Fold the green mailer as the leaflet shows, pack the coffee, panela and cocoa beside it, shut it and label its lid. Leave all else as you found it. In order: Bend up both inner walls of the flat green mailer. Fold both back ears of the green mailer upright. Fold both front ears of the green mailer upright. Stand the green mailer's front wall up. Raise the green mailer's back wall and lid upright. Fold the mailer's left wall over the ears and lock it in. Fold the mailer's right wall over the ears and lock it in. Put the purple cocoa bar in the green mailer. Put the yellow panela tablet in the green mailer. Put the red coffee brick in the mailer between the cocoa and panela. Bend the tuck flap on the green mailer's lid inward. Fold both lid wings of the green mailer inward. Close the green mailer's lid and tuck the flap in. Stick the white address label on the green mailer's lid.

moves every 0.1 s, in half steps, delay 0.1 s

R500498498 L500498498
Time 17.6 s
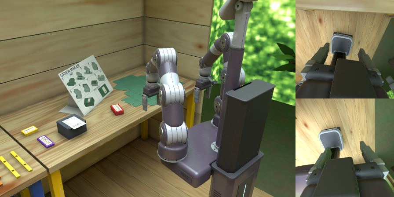C526 R580674601500600501577499564094e595573549 L504675577500600500577500564094e517584518

R500496498 L500496498
R500490498e500490500 L500490498e500490500
R499480498e500480500 L500480498e500480500
R499470498e500470502 L500470498e500470500
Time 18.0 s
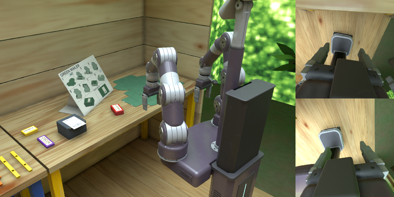C526 R579672601500600501577499564094e595571549 L504673577500600500577500564094e517581518

R500462498e500462500 L500464498e500464500
R500454498e500458498 L499456498e500458498
R500448498e501456494 L499448498e501454496
R501446496e501456494 L500446498e501454496
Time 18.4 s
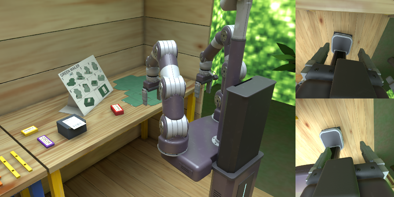C526 R579662601500600501577499564094e595562548 L504664577500600500577500564094e517573518

R500454498e500458498 L501454496e500458498
R500458498e500460500 L501458496e500460500
R500458498e500460500 L500458498e500460500
R499456498e500458498 L500456498e500458500
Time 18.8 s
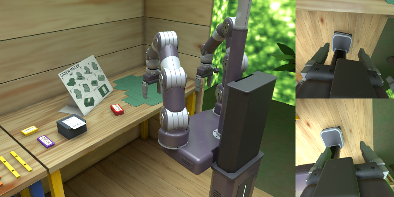C526 R580653601500600501577499564094e595553548 L504654577500600500577500564094e517564517

R499458498e500458502 L500458498e500458500
R500458498e500458500 L500458498e500458500
R500458498e500458500 L499458498e500460500
R500460498e500458502 L499460498e500460500
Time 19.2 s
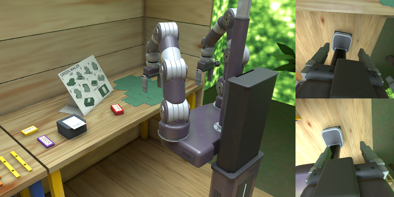C526 R580644601500600501577499564094e595544548 L504645577500600500577500564094e517555517

R500458498e500458500 L500458498e500458500
R500458498e500460500 L500458498e500458500
R500456498e500460498 L501456496e500458500
R499460496e500460500 L501460496e500460500
